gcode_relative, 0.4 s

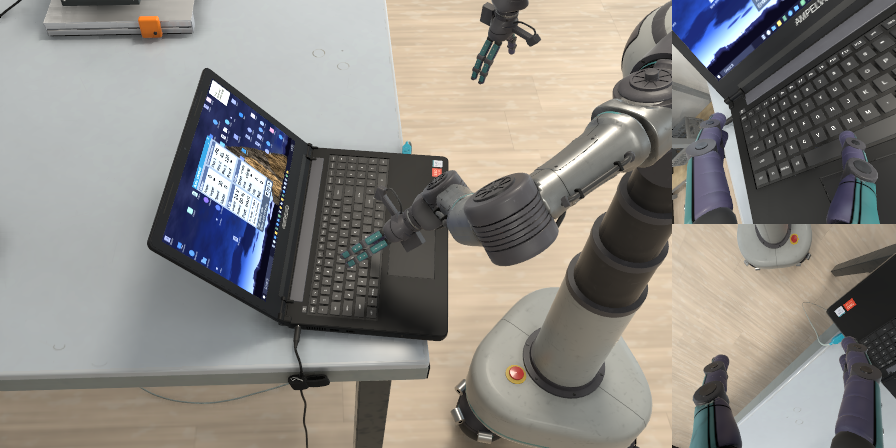R 325 28 191, 0 0 -100, 0 100 0, 83, tips 0 -50 96, 8 49 97, -8 49 97. L 278 415 80, 50 50 -70, 15 -85 -50, 83, tips 0 50 96, 8 -49 97, -8 -49 97. Camera -141 920 990, 42 -45 -79, -73 -69 0

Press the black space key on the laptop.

T2 G91 G1 X0.0 Y-2.6 Z-27.6
